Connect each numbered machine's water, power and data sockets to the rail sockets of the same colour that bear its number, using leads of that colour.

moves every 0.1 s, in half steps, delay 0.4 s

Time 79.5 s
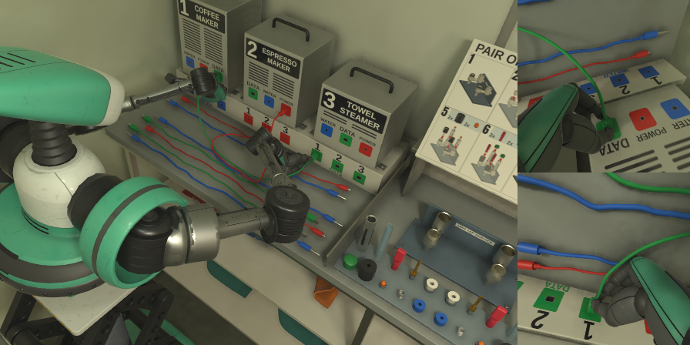C545 R545736496586520547479598498000t519536623i517551625m507544566r490542558l478541552e517681397 L473709562520505598499400505001t515463624i516440626m507455563r490457556l478458550e388697496

Rt501500500m500500502r500500501 Lt505472487i507532484
Rt501501500i499506501m499500502
Rl500500501 Li506531485
Rt500501500i499506501
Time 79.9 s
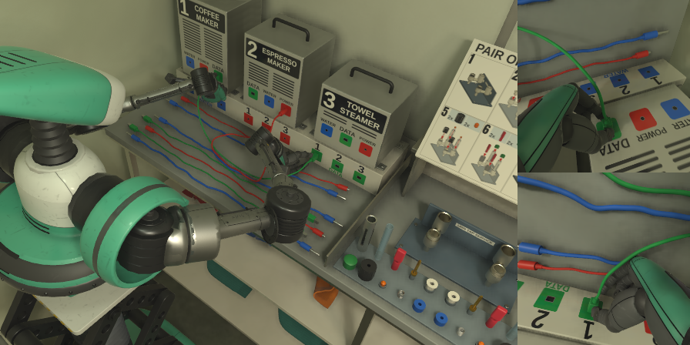C545 R545735496586520547478598498012t514526624i516563625m507543572r490540565l478540557e518680397 L473709562520505598499400505001t515464624i515440626m507455563r490457556l478458550e388697496

Ri499506501m500501501
Rl501499501 Lt503479492i504524490
Lt501493498i501509498
Lt500501500i499500500
Ri499505500 Lt500501500i499499500
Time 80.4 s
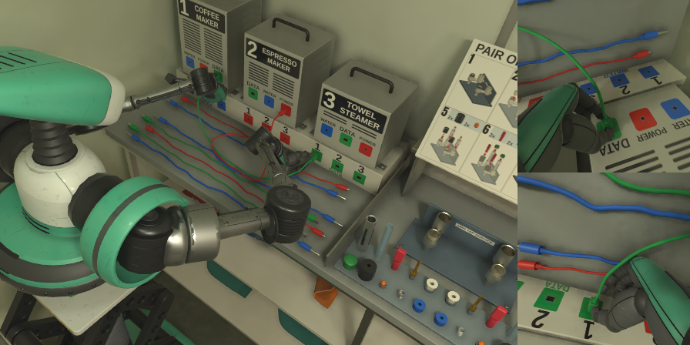C545 R545735496586520547478598498012t515527624i515565625m506543574r490540566l478540558e518680397 L473709562520505598499400505001t515463624i516440626m507455563r490457556l478458550e388697496

Lt500502499i500499499
Lt500502500i500499499
Lt500505500i500496499m500500502r500501501l500501501
Lt500506500i499495499m500500504r500501502l500501503
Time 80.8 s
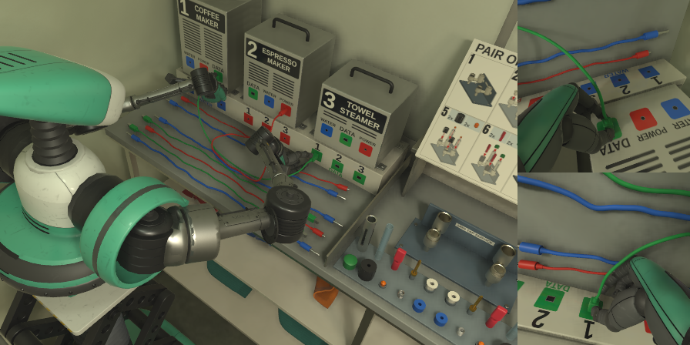C545 R545735496586520547478598498013t515527624i515566626m506544575r490540566l479539559e518680397 L473709561520505598499400505003t515465624i516438627m507455563r490457556l478458550e388697496

Lt500505500i500497499m500501504r500502506l501502506
Lm500501507r500501504l501500504
R496504497 Li500501500m500500504r500503504l501500502
R491502495i500505501 L497500495m500499504r500502503l500500502
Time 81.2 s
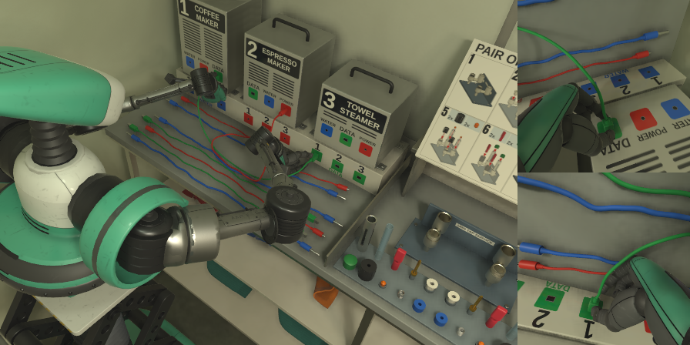C545 R545735495586520547478598498013t515527624i515566625m506544575r490540566l479539559e518680397 L473709561520505598499400505007t515467624i515436626m507455563r490457556l478459551e388697496

R487500491m500500499 L497498488m500500502r500501503
R475494485 L493492475m500500502
R467484478 L489484463m500500502r500500502l500500502
R460472472502502499500i499502500 L483476455502498499500r500499502
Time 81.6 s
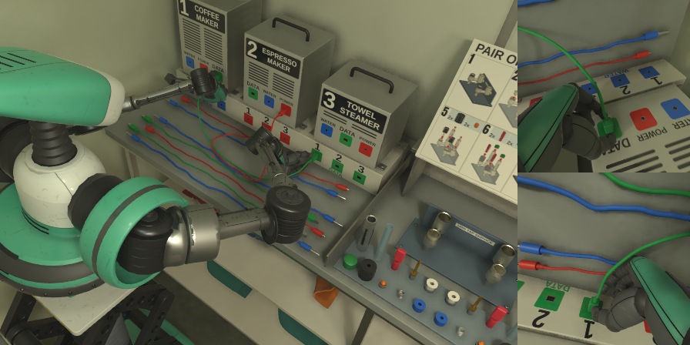C545 R545735495586520547478598498013t515527624i515566625m506544575r490540566l479539559e518680397 L473709561520505598499400505013t515472624i515433625m507456570r490460561l478460556e388697496

R461462468504504500500i499499500 L478470453502496495500l501500501
R470462470512510501500i500497499e512486479 L472472455500490487500l501500501
R482464475517518503500i500496499 L471476461500482480500
R492470479522524505500 L468480469502478475500l500501501
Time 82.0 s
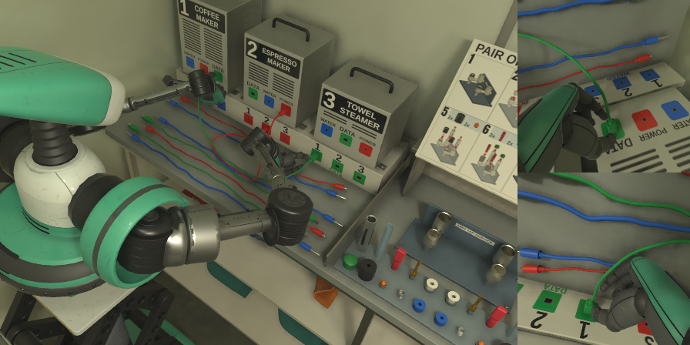C545 R541734493586521547478598498015t515527624i515570626m506544574r490540566l479539559e519680395 L472707556520505598499400505013t515472624i515433625m507456573r490461564l478460558e386698496

R497472479525528506500 L468484473502476471500
R499474478527530505500 L467488476501474469500
R498472481529530504500 L466490479499474470500m499500501
R500472480529528504500 L465496488500474471500
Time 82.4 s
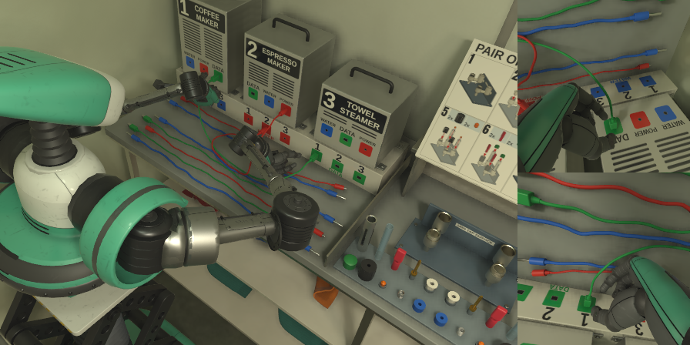C545 R534726487588518543477597506013t515527624i515568625m506544574r490540566l479539559e521678391 L466702547514503599490401505013t515472624i515433625m507456573r490460566l479460559e382701495

R500472480527528505500 L464504499502474471500
R500472480527528505500 L462514509502474471500
R500472482527528505500 L460516514501476469500
R508478483527528505500 L461518516501476469500
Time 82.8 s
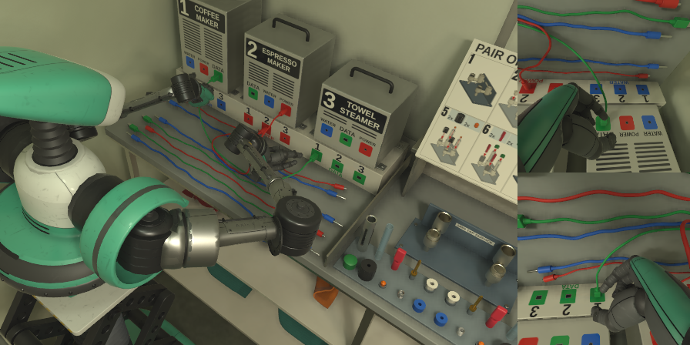C545 R534720482595515527477593529013t515527624i515567625m506544574r490540566l479539559e522679388 L459699542497502600469405501013t515472624i515433625m506456574r490460566l478461560e379704494

R513488485527528505500 L462518518502476471500
R521500488527528505500 L462518518502474471500
R528506489527528505500 L462518518502474471500
R532510492527528505500 L461516516501476469500
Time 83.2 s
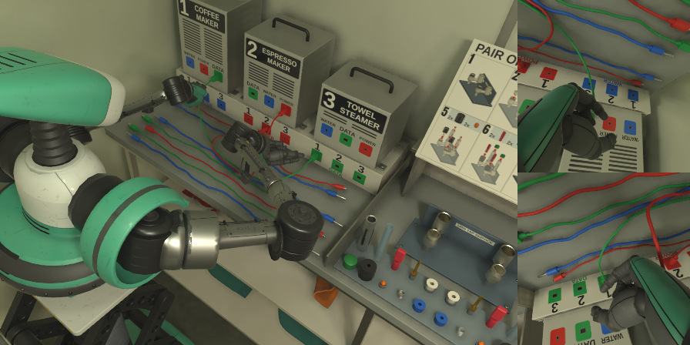C545 R534715477598515511481584551013t515527624i515567625m506544574r490540566l479539559e522679386 L450701543480505598450414494013t515472624i515433625m506456574r490460566l478461560e374708491

R532512492527528505500 L461516516499476470500
R532510492529528504500 L461516516500476471500
R532510492529528506500 L460518519502474471500
R533510491528528507500 L463518520502474471500
